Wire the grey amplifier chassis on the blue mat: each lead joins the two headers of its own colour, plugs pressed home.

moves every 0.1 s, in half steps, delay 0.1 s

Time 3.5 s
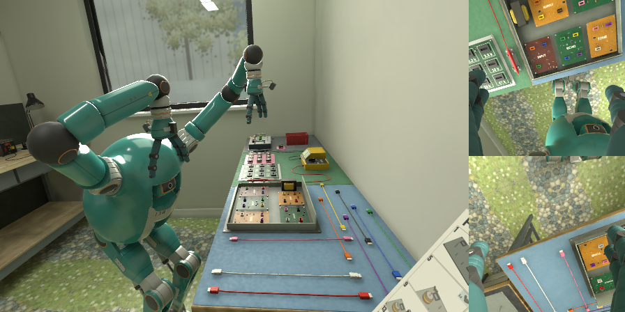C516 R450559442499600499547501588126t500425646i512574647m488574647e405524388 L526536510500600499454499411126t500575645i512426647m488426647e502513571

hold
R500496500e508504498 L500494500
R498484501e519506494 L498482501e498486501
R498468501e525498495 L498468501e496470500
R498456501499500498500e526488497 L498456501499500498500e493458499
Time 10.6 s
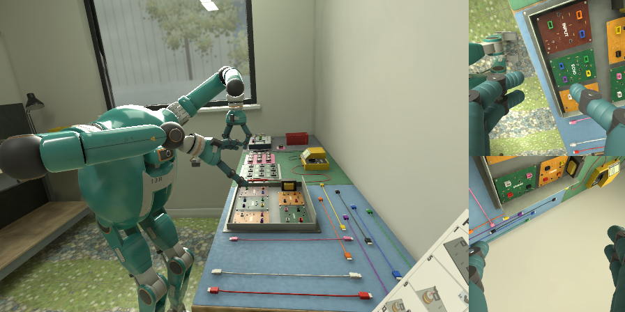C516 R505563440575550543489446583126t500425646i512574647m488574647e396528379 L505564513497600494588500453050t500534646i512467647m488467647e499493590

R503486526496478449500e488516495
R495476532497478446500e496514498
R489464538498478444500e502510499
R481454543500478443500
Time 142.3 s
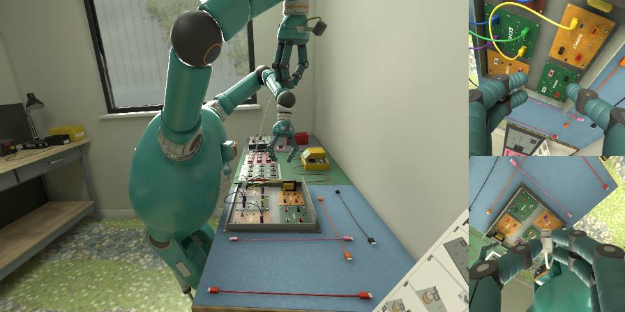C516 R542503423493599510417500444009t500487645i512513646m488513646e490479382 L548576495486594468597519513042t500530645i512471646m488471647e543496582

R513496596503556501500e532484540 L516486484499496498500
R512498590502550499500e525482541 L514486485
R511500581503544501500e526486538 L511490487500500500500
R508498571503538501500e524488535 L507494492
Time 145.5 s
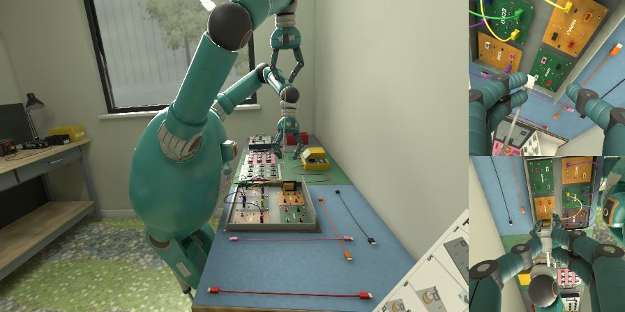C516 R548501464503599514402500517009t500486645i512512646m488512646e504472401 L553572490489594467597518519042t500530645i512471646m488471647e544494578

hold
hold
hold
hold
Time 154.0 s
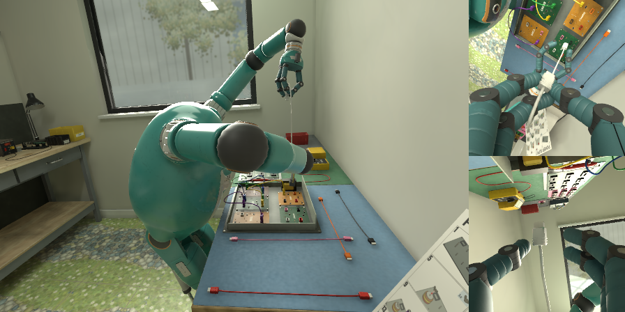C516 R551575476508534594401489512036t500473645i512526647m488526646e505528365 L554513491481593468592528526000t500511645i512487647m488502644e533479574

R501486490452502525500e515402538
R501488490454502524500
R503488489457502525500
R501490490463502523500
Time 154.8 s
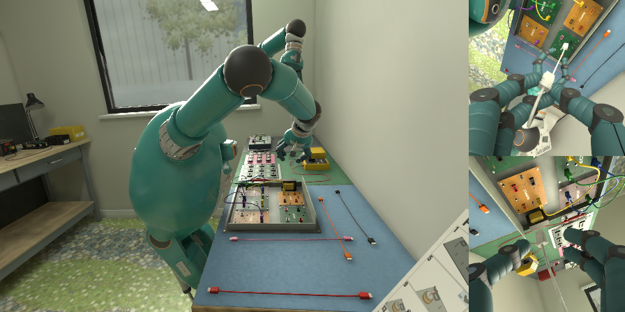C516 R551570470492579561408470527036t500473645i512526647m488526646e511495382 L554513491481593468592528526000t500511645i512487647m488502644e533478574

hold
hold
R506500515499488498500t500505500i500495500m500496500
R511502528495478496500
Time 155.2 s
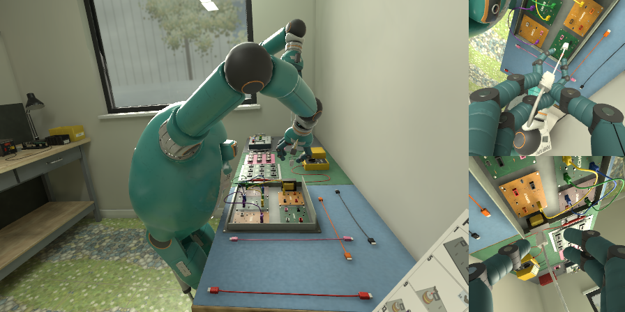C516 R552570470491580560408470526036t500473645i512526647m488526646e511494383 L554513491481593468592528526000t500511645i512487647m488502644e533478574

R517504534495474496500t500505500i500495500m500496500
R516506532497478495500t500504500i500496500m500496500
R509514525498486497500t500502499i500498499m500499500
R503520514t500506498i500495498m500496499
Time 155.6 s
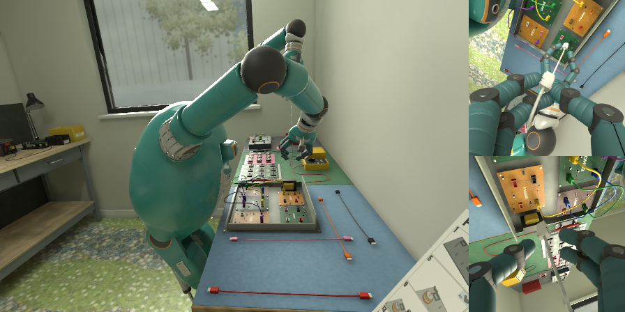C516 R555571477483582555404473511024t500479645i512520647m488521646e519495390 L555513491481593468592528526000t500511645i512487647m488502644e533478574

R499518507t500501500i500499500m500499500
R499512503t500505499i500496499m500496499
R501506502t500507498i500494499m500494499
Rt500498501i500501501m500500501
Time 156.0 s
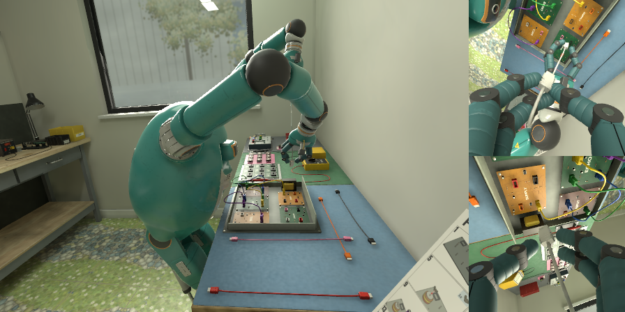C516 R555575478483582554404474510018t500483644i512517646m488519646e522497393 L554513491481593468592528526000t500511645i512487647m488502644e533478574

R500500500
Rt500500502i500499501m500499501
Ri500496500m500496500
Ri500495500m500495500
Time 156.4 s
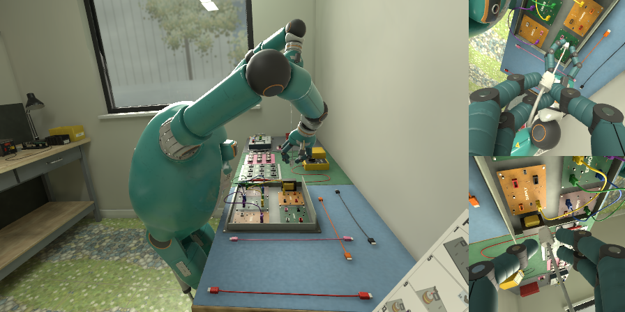C516 R555575478483582554404474510017t500483645i512517647m488518647e522497393 L554513491481593468592528526000t500511645i512487647m488502644e533478574

Rt500505500i500495500m500495500
Rt500505500i500495500m500495500
Rt500501500i500499500m500495500
Rt500499500m500495500
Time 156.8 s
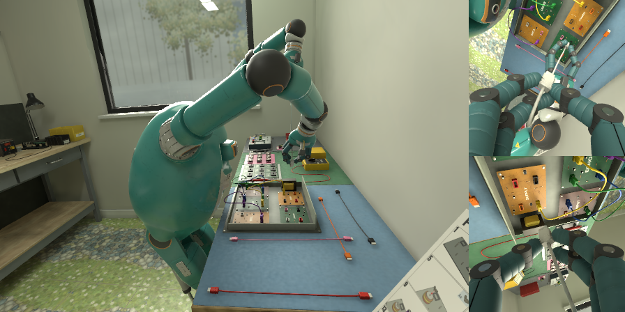C516 R555575478483582554404474510008t500487646i512513647m488512647e522497393 L554513491481593468592528526000t500511645i512487647m488502644e533478574

Ri500500499m500495500
Rm500495500
Rt500504498i500497499m500499499
Rt500509497i500493498m500497498
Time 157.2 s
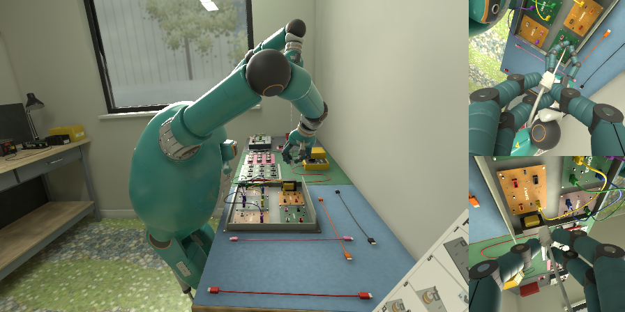C516 R555575478483582554404474510007t500485646i512514647m488506647e522497393 L554513491481593468592528526000t500511645i512487647m488502644e533478574

Rt500513495i500490497m500494497
Rt500512495i500489496m500494497
Rt500510496i500487495
Ri500486495m500497499
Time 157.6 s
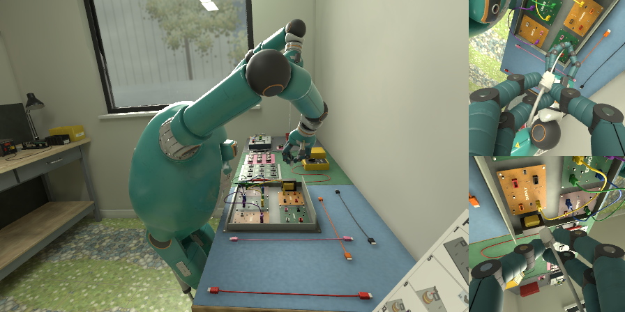C516 R555575478483582554404474510000t500490645i512514647m488501644e522497393 L554513491481593468592528526000t500511645i512487647m488502644e533478574

hold
hold
R495508487498490501500t500517492i500480491m500493496 L493518508499508498500t500482491i500518493m500510495
R488514475496480500500t500527484i500472485m500485491 L484540516500518496500t500473483i500526487m500517489
R487516468492472502500t500528482i500469484m500484490 L479558524498526492500t500471481i500528486m500519488
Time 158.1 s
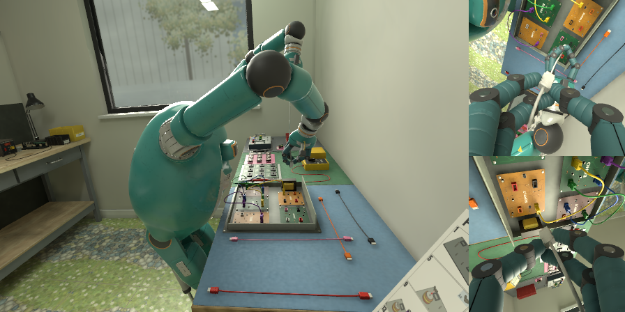C516 R554576476480583553404473505000t500491645i512514647m488499643e522497392 L553516493480593469594527522000t500510644i512486647m488503644e533479575

R487516466490466503500t500528482i500468483m500485491 L475568525497536490500t500471481i500529485
R484520463489460501500t500529481i500470485e514510513 L470578528494546490500t500472482
R483522462487454501500e516504521 L467588528493554488500e507536537
R483524462486448499500e521508525 L465592524492560486500
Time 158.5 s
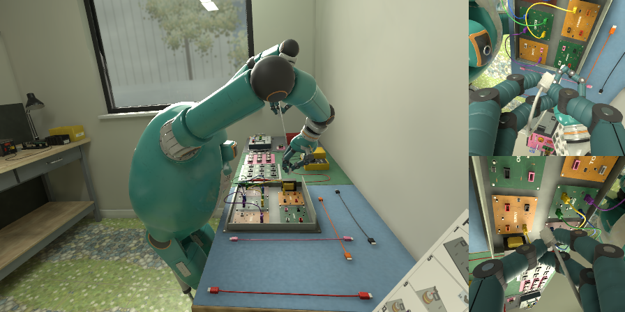C516 R550580468466586539406471481000t500493644i512515648m488496641e524500393 L547532498479594472598520493000t500508643i512486647m488506642e534485583

R484522463485446497500e520504528 L462586517488564486500
R481536462483446498500e524508530 L463594512487564489500
R484536468484446495500e521502534 L465588506484564488500
R484544472485446495500e521504534 L463590503483564491500
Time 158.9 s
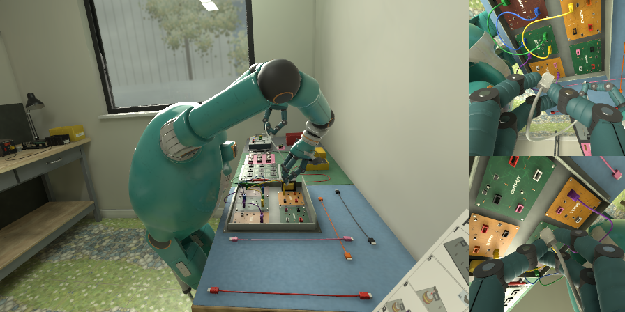C516 R546586459457589513420468449000t500493644i512515648m488496641e529501399 L539552502476594475584507447000t500508643i512486647m488506642e537493589

R487546477487448494500 L461592499483562494500
R490548483489456493500 L461590492484560495500
R491552489492464493500 L463586487485554497500
R495552491495476496500 L466578485486546499500e533544472
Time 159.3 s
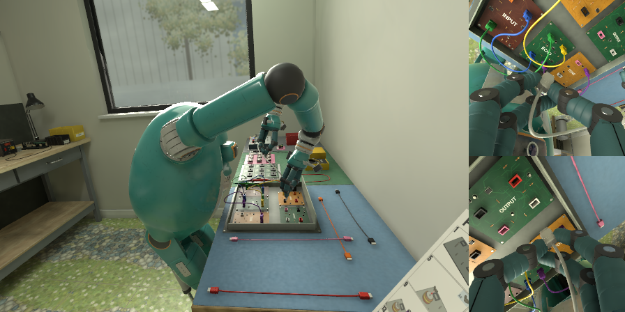C516 R543597454460591489442466426000t500493644i512515648m488496641e533503406 L531572501469592476552495414000t500508643i512486647m488506642e544504589

R497548495496488498500 L471568485488536500500e528536473
R500538500 L476554486493526499500
R498530501 L481542490496516500500
L491520496497508499500
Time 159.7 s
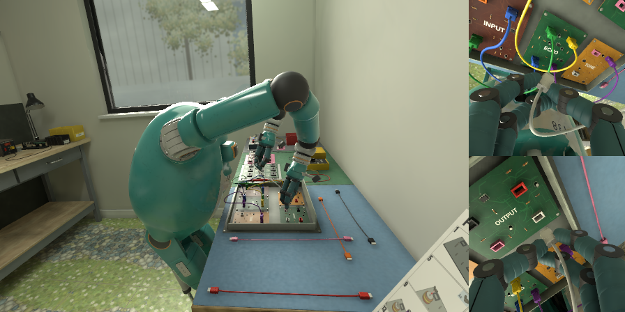C516 R543606453463591483448465422000t500493644i512515648m488496641e537508409 L525586497463590478529489405000t500508643i512486647m488506642e551513583

R500504500 L497506499
hold
hold
R500508500496500500500
R501516497490500499500
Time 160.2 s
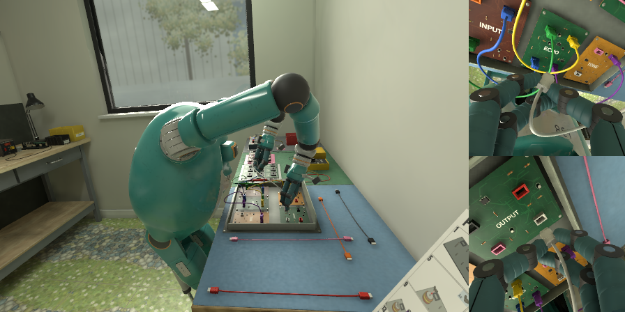C516 R543607453463591484448465422000t500493644i512515648m488496641e537509410 L524588497463590478526488404000t500508643i512486647m488506642e552514581

R501520497488498500500 L500500500
R502518499490500499500
R500516500
R500514500
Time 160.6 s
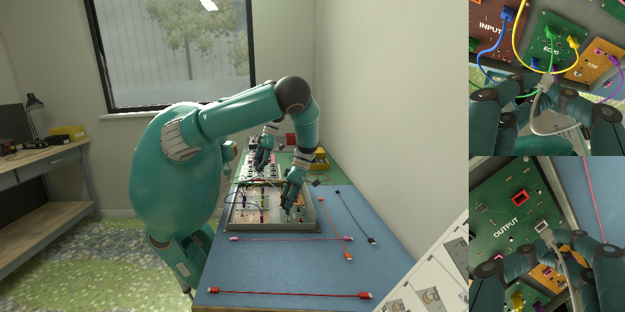C516 R543611452464590477448459425000t500493644i512515648m488496641e539511414 L524588497463590478527488404000t500508643i512486647m488506642e552514581

R500512500
R500512500
R500512500
R499516498
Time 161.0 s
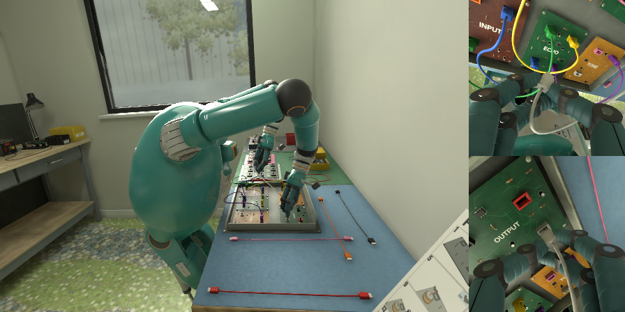C516 R543613452464590476447459425000t500493643i512515648m488496641e540512415 L524588497463590478527488404000t500508643i512486647m488506642e552514581

R499520498
R499524498
R499528498
R498530497t500523485
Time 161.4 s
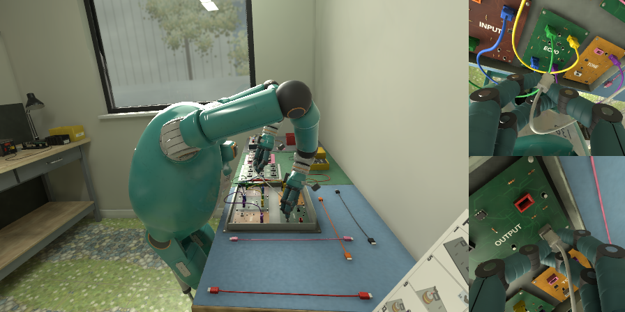C516 R543615452464590476447459426000t500497641i512518648m488496641e540514415 L524588497463590478527488404000t500508643i512486647m488506642e552514581

hold
hold
R495508496
R495500496t500520487i500467485
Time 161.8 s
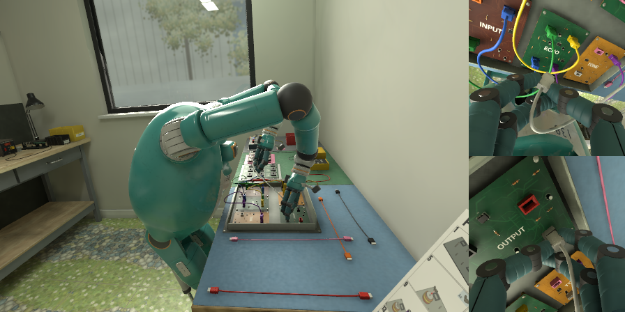C516 R544617453464590476447459426000t500499640i512520649m488496641e541515416 L524588497463590478527488404000t500508643i512486647m488506642e552514581

R495498496t500512493i500472488m500495497
R495498496t500496501i500486495m500510503
R496496498t500485504i500497497m500520505
R499494498t500483505i500499498m500522506
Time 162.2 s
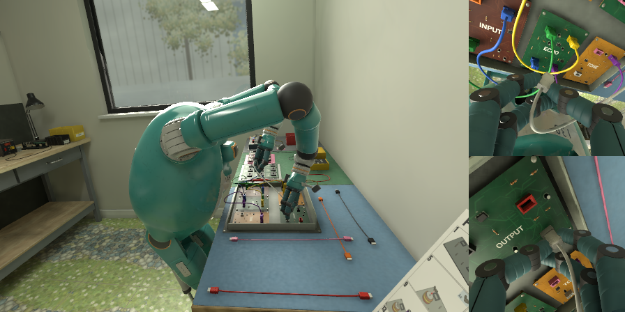C516 R543616452464590476447459425000t500497641i512519649m488497641e541514415 L524588497463590478527488404000t500508643i512486647m488506642e552514581

R500486500t500486504i500499498m500518505
R503474501t500493502e493478499
R522464494502498499500i500499498
R543456487502494496500i500500499 L498502497501500502500
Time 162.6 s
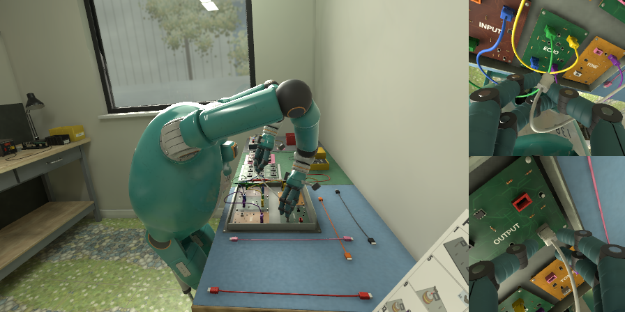C516 R543613452464590477447459425019t500481645i512518647m488517647e540512415 L524587497463590478527488404000t500508643i512486647m488506642e552514581

R557446475507488492500 L495504475507500501500
R563434462511480487500i500501501 L493506451512500498500
R571434446517470481500 L489508428521500497500
R575444434521464476500e455472429 L486512414530500497500
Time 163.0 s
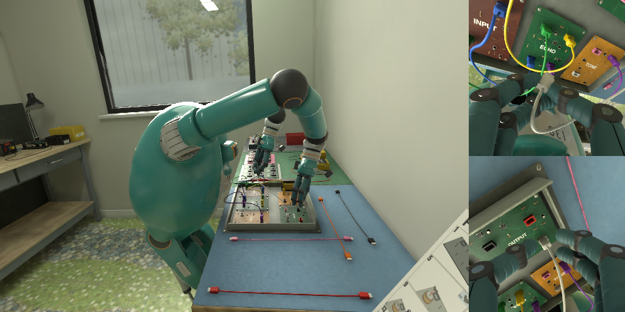C516 R555601447471593478452466419020t500481646i512518646m488518647e535506409 L523588492463591482527492404000t500508643i512486647m488506642e554514573

R579476425524462477500e460494426 L479518399538502494500
R578512423525464479500 L471526392544502493500
R565546433522468483500 L456542410542500492500e463514314
R552564450519474485500 L442552439534500495500e457524355
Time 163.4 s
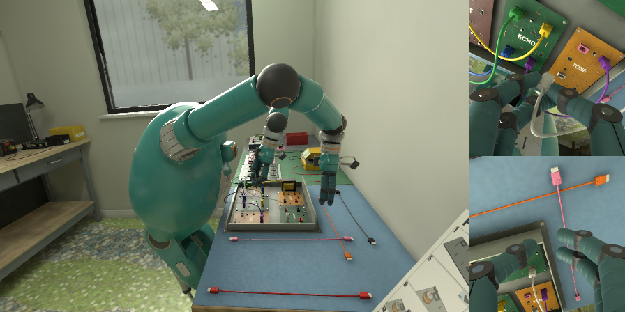C516 R572596432491599490473488404020t500481646i512518647m488518647e527505393 L519592472466594509526519405000t500508643i512486647m488506642e556513534

R539568467513482490500 L443554473521500497500e465530402
R527562475506490494500 L450550494511500499500
R521546484502496496500 L463538503503500498500
R514534488 L472526504
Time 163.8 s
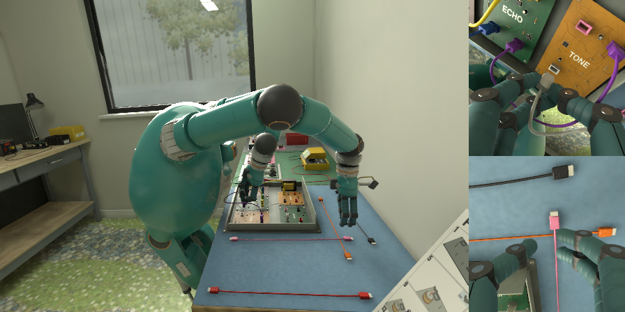C516 R581609423499600500487500401020t500481646i512518647m488518647e527515387 L507603464469591526527535410000t500508643i512486647m488506642e548518512

R506518494 L485514502
hold
hold
hold
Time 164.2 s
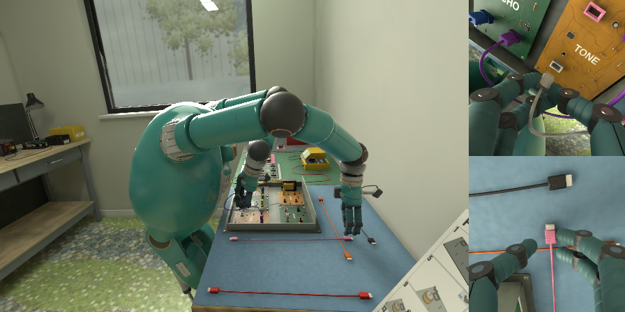C516 R583614421500600500487500401020t500481646i512518647m488518647e528518387 L503607464469591527527535410000t500508643i512486647m488506642e547520509

L501506497504498500500
L502514496510498497500
L502518496510498497500
L501516497505498497500
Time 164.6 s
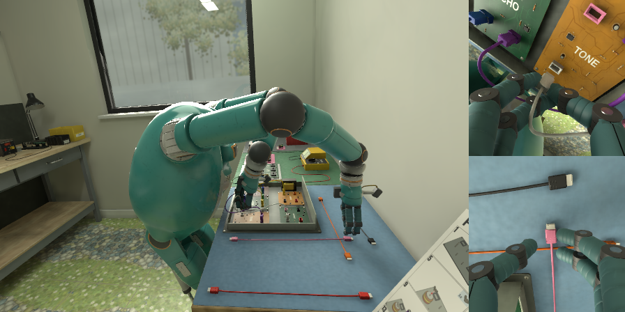C516 R583614421500600500487500401020t500481646i512518647m488518647e528518387 L503608464470591530528538412000t500508643i512486647m488506642e547521507

L500514500
L500512500
L500512500
L500512500
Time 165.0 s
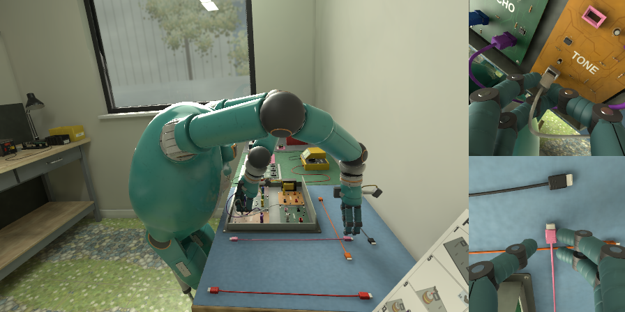C516 R583614421500600500487500401020t500481646i512518647m488518647e528518387 L503611464471590532529540413000t500508643i512486647m488506642e546523505

L500512500
L500514500
L501518502
L501522502
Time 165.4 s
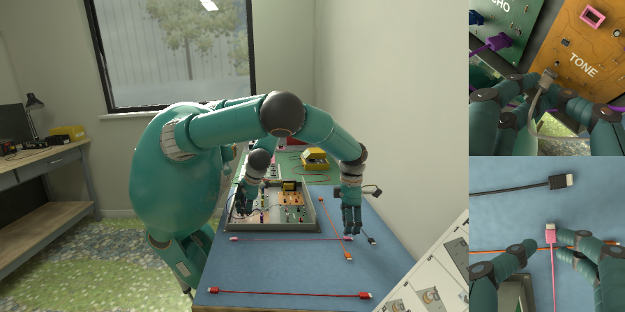C516 R583614421500600500487500401020t500481646i512518647m488518647e528518387 L503613463471590531529540413000t500507643i512486647m488506642e546524505

L499526503
R502500499 L499526503
Lt500477485
hold
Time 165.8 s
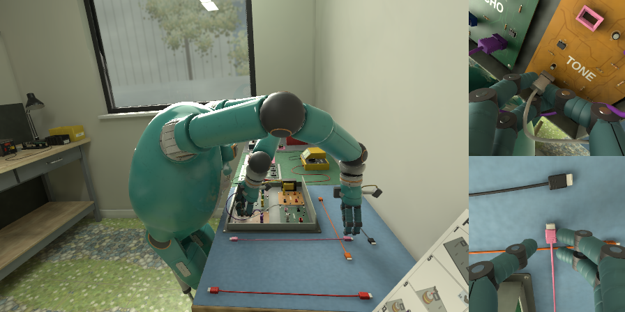C516 R583614421500600500487500401020t500481646i512518647m488518647e528518387 L504616463471590531530540413000t500503640i512482648m488506642e545526505

L498518505
hold
R500500500 Lt500481489i500532486m500513492
R498508497500498500500 L498512505t500486493i500527489m500509495
R496518493 L498508505t500490496i500525491m500506497
R496524493 L498504505t500492497i500522492m500504498
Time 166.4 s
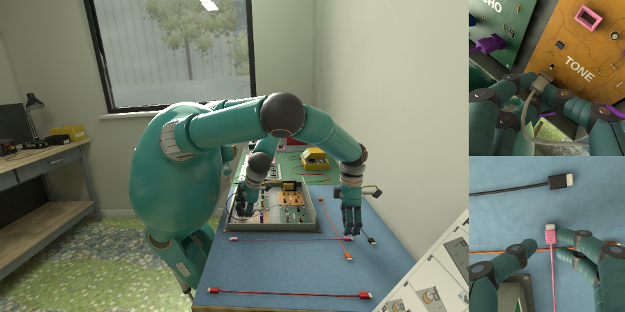C516 R583615421500600500487500401020t500481646i512518647m488518647e528519387 L504616463471590532530540413000t500503640i512482648m488506641e545526504

R498524497 L498500505t500493497i500521492m500504498
R500520500 L499500503t500497499i500516494m500498500
R500514500t500505500i500496500m500496500 L499500503t500506502i500507497m500486503
R500508500t500506500i500495500m500495500 L499498503t500513504i500501498m500479504
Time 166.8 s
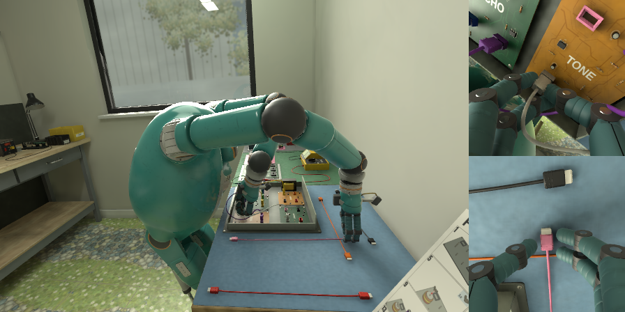C516 R582620420500600500488500401020t500481646i512518647m488518647e529521387 L504615463471590531529540413000t500505642i512483648m488505642e546525505

Ri500495500m500495500 L499494503t500514504i500500498m500477505
Rt500506500i500495500m500495500 L500484500
Rt500501500i500498500m500499500 L503474498t500506501i500499499m500492501
Rt500505497i500497498m500496498 L524464498t500507500i500494499m500493500
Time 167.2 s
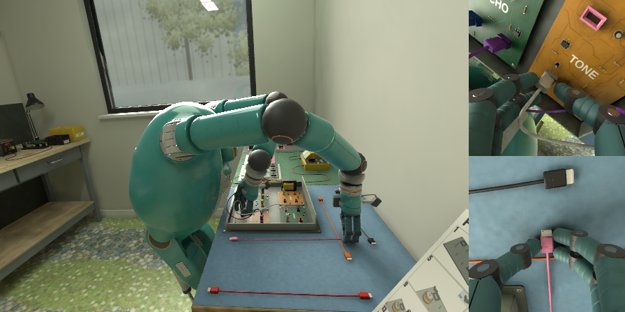C516 R582621420500600500488500401012t500485646i512514647m488514647e529522387 L503613464471590531529540413017t500517645i512482647m488484646e546524505

Rt500510495i500493497m500493497 L543458499i500494500
Rt500513494i500491496m500490496 L547452498i500496500
L538450499t500503500m500498500
L521466500t500501500
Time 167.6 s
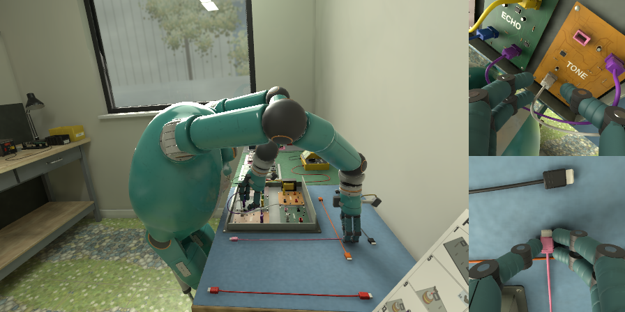C516 R582621420500600500488500401010t500487645i512514646m488514647e529522387 L511604463471590531529540413029t500524645i512477646m488478647e547519509

hold
Lt500499500
hold
hold
R498490501 L507494505t500504500i500495500m500495500
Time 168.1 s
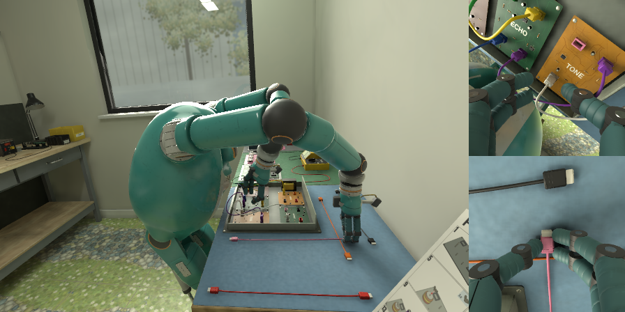C516 R582621420500600500488500401009t500487645i512514646m488514647e529522387 L514600463471590531529540413030t500524645i512477646m488477647e548517511

R496480500 L518488511t500506500i500494500m500494500
R481464499502506503500 L522482515500494500500
R463448500503512510500 L524482518498486501500
R438430501502518515500e464452477 L527480519497478502500
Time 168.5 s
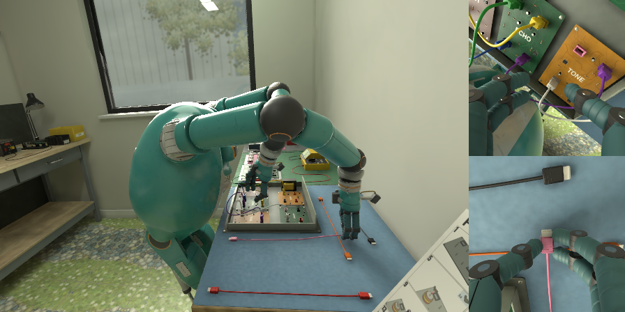C516 R580616420499600501486500401009t500487645i512514646m488514647e527519385 L517598465470590531531540414039t500529645i512473646m488472647e549516514

R417416499505524520500e451444470 L527482519496472500500
R402406498507530524500 L527482519496470500500
R392402497508534526500 L527480519496466500500
R390400496510534526500 L528480521495462498500
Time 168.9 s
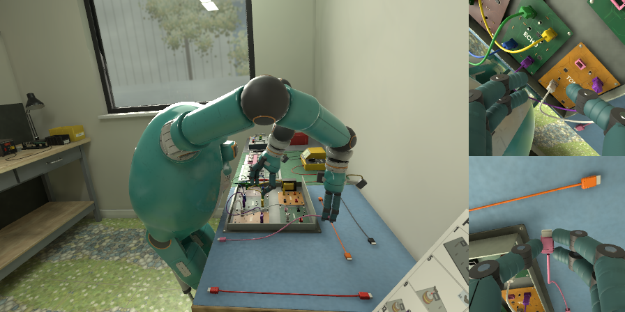C516 R563599421487599506468501405009t500487645i512514646m488514647e516508379 L523593469465591521547537420042t500530645i512471646m488471647e553512525

R388398497512534525500 L528480521494460497500
R388398497512534525500 L528482521495460498500e503474563
R388398497515534526500e398492459 L528482521493460499500
R388398497517534525500 L525482520494460497500
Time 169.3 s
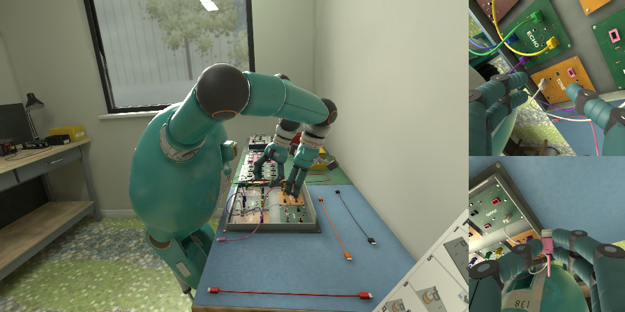C516 R539576421473594519445501417009t500487645i512514646m488514647e496503367 L529589474461592506569533436042t500530645i512471646m488471647e555507539

R391396498517534522500 L525480520495460496500
R402400498515530519500 L525484520495460496500
R420398502513526515500 L527482519495458496500
R451398507508522509500 L527482519494458494500
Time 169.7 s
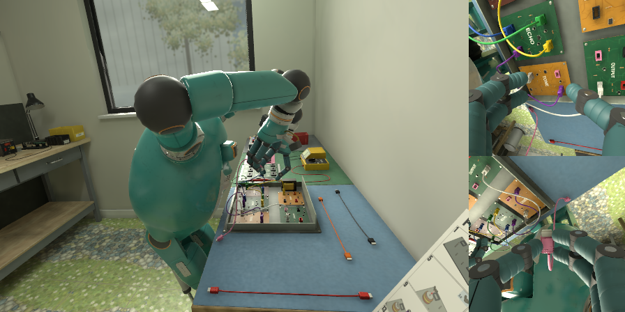C516 R516554421467586538426501433009t500487645i512514646m488514647e472507359 L534585478464593490586529459042t500530645i512471646m488471647e553502552

R480396514503520505500 L527482519494460494500
R508396523498518501500 L526482522495462496500
R528398530494518497500 L528482521497462495500
R541400539490522494500 L528482521497464495500
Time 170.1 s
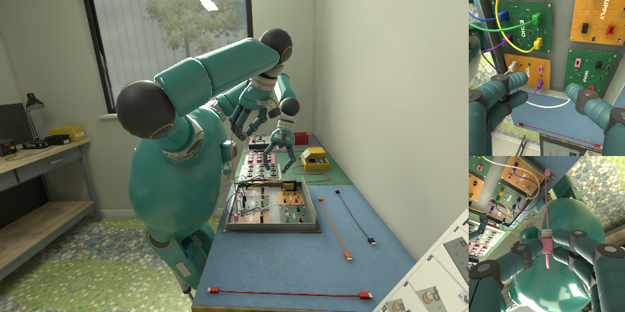C516 R511531424471584545416500446009t500487645i512514646m488514647e469507359 L540581482473593476596524486042t500530645i512471646m488471647e550497564

R545404546487526494500e564446535 L525482520497466495500
R551414554485530495500 L525482520499470494500
R557430560484532493500 L526484517500476496500
R560446565483534494500e560444558 L526484517499484498500
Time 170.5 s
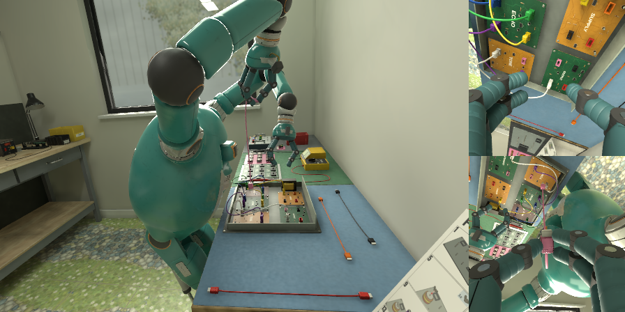C516 R521511434483590541407499463009t500487645i512514646m488513647e482494367 L546577486484594469597520511042t500530645i512471646m488471647e545492571

R561462567481536495500e562448564 L526484517499490498500
R558480566482536496500e553452564 L522486515
R552490563482534496500 L518488511
R546498557483530498500 L508494507
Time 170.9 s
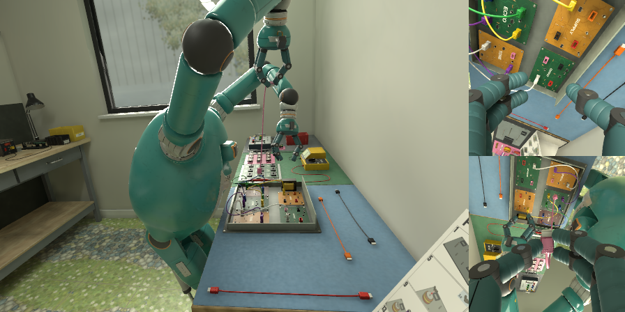C516 R535502448496595530401500489009t500487645i512514646m488513647e494482381 L552573490488594467596519519042t500530645i512471646m488471647e542491576

R540500551486524499500
R533500541488520500500
R526500534491518500500
R520500528494514501500
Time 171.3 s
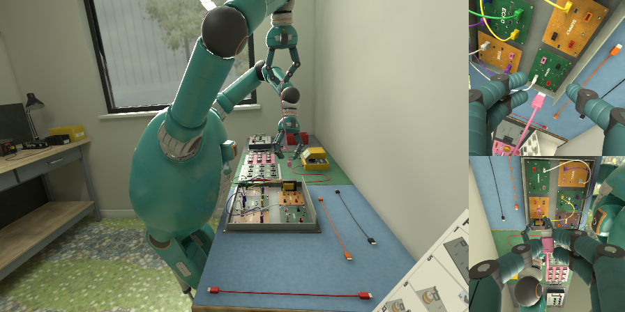C516 R544501458501598519400500508009t500487645i512514646m488513647e502475394 L553573491488594467596519519042t500530645i512471646m488471647e542491577

R516500521496510500500
R511500512497506499500
R506500506
R501500502t500510496i500491497m500490496
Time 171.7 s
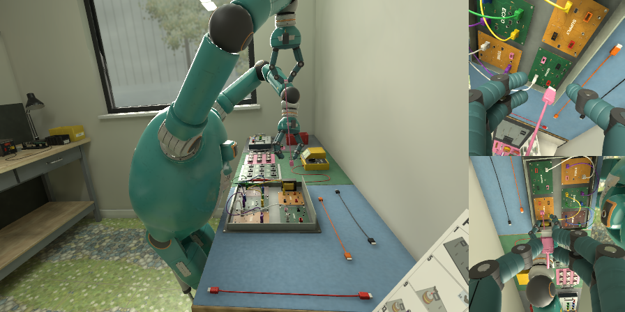C516 R548501463502599514401500516009t500487645i512514646m488513647e505473400 L553573491488594467596519519042t500530645i512471646m488471647e542491577

hold
hold
hold
hold
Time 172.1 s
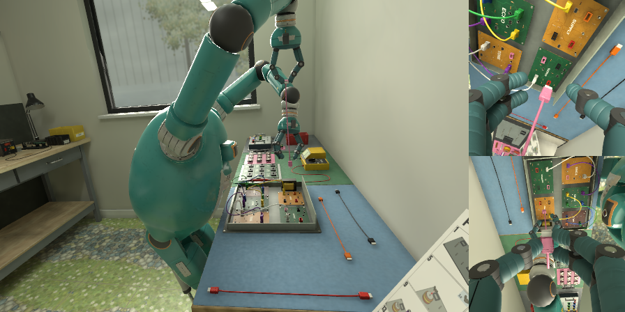C516 R548501463503599514401500516009t500487645i512513646m488513646e505473400 L553573490488594467596519519042t500530645i512471646m488471647e542491577

hold
hold
hold
hold
